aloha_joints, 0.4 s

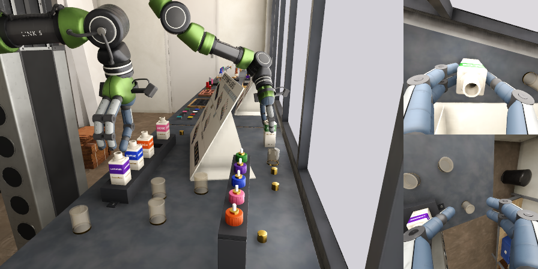R joints -12 -30 123 14 -89 102, 267 -214 181, 1 -43 -90, 0 -90 43, 52, tips 0 -35 145, 12 34 146, -12 34 146. L joints 17 26 42 44 -71 62, 612 300 78, 17 2 -98, 15 -99 1, 38, tips 0 28 146, 12 -27 147, -12 -27 147. Torso joints 819. Base. Camera 550 -711 377, -18 93 -32, 98 18 -2
[0.291, 0.454, 0.734, 0.771, -1.244, 1.088, 0.30, 0.000, 0.028, 0.146, 0.012, -0.027, 0.147, -0.012, -0.027, 0.147, -0.210, -0.530, 2.139, 0.246, -1.545, 1.775, 0.41, 0.000, -0.035, 0.145, 0.012, 0.034, 0.146, -0.012, 0.034, 0.146, 0.819, 0.000, 0.000, 0.000]

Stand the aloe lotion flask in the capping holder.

[0.290, 0.454, 0.732, 0.771, -1.241, 1.087, 0.16, 0.000, 0.011, 0.139, 0.012, -0.012, 0.142, -0.012, -0.012, 0.142, -0.211, -0.531, 2.139, 0.246, -1.545, 1.775, 0.41, 0.000, -0.035, 0.145, 0.012, 0.034, 0.146, -0.012, 0.034, 0.146, 0.819, 0.000, 0.000, 0.000]
